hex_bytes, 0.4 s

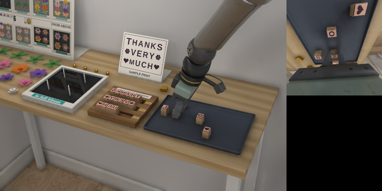R 80 676 948, -26 96 12, -44 -1 -90, 21. Base. Camera 705, -2 55 84, 100 4 0

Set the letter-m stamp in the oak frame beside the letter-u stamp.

719839676800800800FFF800800800
